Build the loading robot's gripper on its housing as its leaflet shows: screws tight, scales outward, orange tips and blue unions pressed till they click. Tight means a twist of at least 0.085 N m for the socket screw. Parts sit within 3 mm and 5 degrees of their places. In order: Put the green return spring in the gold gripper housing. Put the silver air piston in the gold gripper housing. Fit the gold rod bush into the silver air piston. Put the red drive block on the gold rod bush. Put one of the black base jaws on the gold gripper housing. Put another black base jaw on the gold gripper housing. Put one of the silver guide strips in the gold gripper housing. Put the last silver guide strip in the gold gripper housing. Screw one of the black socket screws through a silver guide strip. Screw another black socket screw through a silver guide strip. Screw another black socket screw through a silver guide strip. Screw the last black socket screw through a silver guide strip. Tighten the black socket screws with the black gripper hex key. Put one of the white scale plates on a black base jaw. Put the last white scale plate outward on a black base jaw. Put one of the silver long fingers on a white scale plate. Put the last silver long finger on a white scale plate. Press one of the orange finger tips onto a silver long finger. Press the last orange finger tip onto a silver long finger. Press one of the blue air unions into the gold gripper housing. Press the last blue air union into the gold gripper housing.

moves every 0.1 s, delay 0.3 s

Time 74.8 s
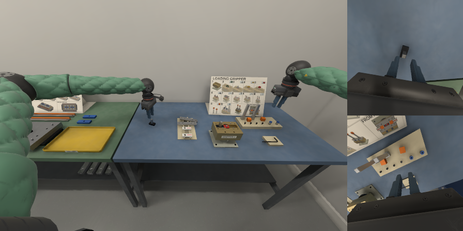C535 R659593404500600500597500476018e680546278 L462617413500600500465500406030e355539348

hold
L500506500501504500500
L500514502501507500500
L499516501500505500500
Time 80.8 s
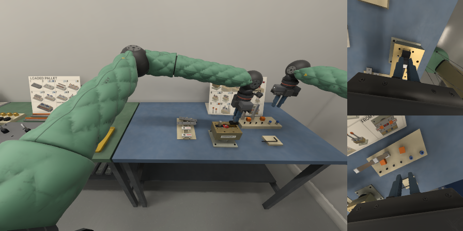C535 R658593404500600500597500476018e679545278 L586598377500600500498500400011e460522375

L498498499
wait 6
L499504499497500502500
L499509499494500504500
L499509499496500503500
L499506500
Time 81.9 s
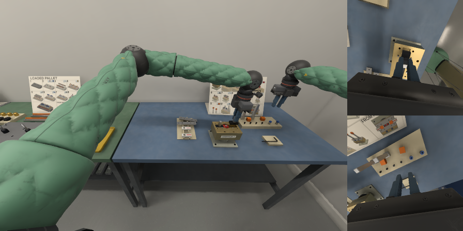C535 R658593403500600500597500476018e679545278 L585598377500600500498500400011e460522375

L499502500
L500499500
L501498500
L501499500501500499500
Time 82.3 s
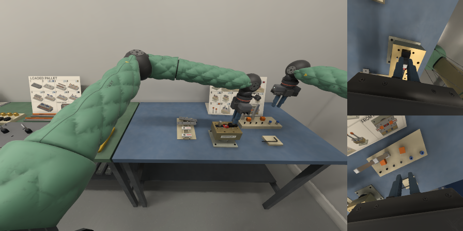C535 R658593403500600500597500476018e678545278 L585603377496600494498494400011e462526375

L499500500503500497500
L499501499505500496500
L499500499
L499499499501500499500
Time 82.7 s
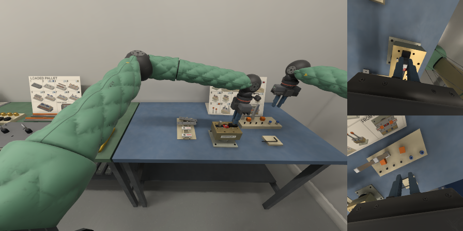C535 R658593404500600500597500476018e679545278 L586603378496600495498495400011e463526376

hold
hold
L499500499501500499500
L498502499e506504500
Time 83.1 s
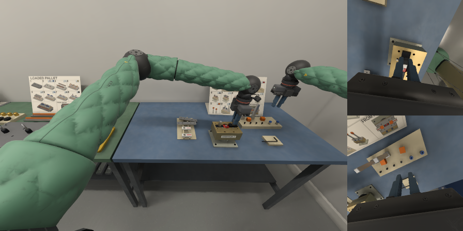C535 R658593404500600500597500476018e679545278 L586604378499600499498499400011e461525376

L498504499
L498503499
hold
hold
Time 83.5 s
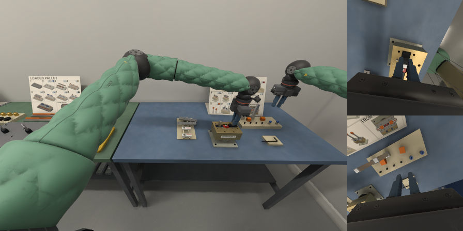C535 R658593404500600500597500476018e679545278 L586605378500600500498500400011e461525376

L498498499501500500513
hold
L499498499500500500500
hold
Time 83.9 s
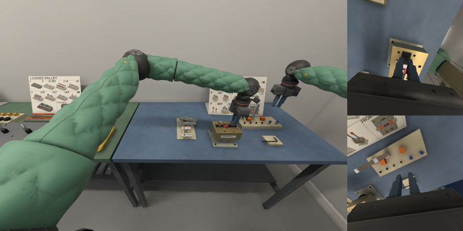C535 R658593404500600500597500476018e679545278 L586606377500600500498500400011e461525376

hold
hold
L499493499500500500514
L498485499
L496473500
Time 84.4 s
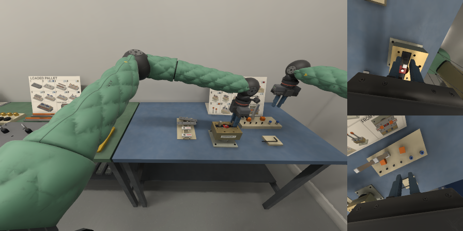C535 R658593404500600500597500476018e679545278 L586606378500600500498500400024e461525376

L491466503e496489498
L476472510e483492500
L462484517e471500503
L455497523e465506504
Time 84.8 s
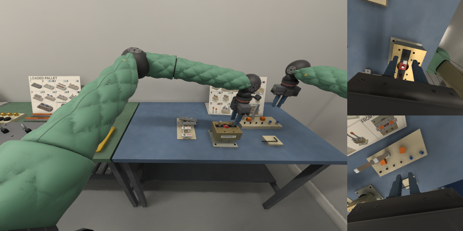C535 R658593403500600500597500476018e679545278 L585600378500600500498500400038e460523375

L456506522e467510504
L455512522e467515504
L458515520e469516503
L458516521e470516502
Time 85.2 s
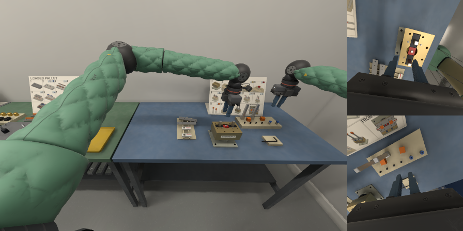C535 R658593404500600500597500476018e679545279 L571593385500600500498500400038e446519376

L457518521e469516501
L458520520e472518501
L459522520e474518500
L460525519
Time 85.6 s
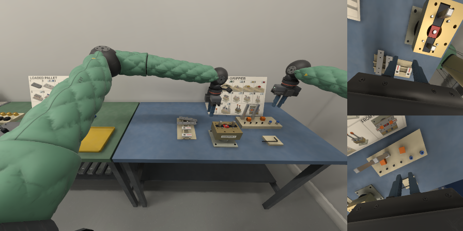C535 R658593403500600500597500476018e679545278 L553599395500600500498500400038e429523376

L462526518
L466527516
L473526512e488518500
L483520508e496513501
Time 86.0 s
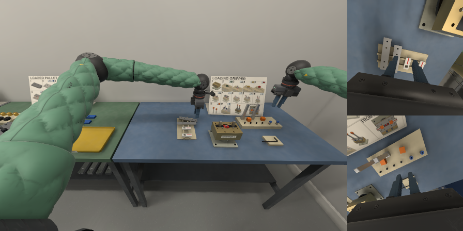C535 R658593403500600500597500476018e679545278 L535610404500600500498500400038e414529375

L492512503
L497506500
hold
hold
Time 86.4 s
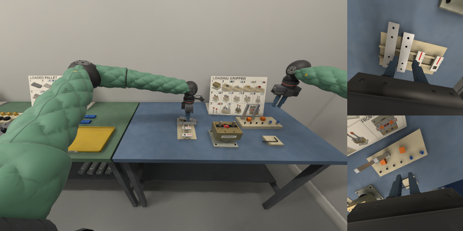C535 R659593403500600500597500476018e680545278 L524621410500600500498500400038e406535374

hold
hold
hold
hold
hold
